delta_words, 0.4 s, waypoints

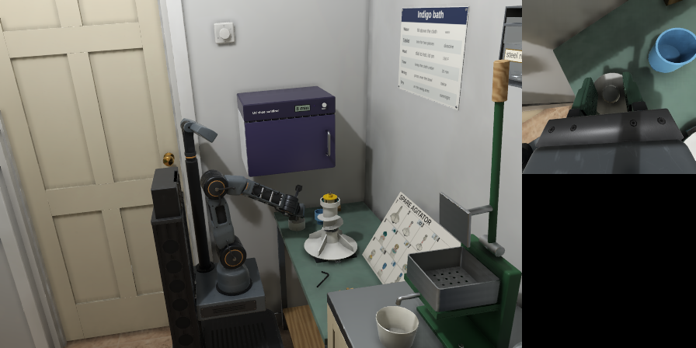R 107 894 1787, 21 62 76, 96 0 -27, 42. Base. Camera 963, -2 36 93, 100 6 0

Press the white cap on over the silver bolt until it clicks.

R down 6 close 40 B500500500
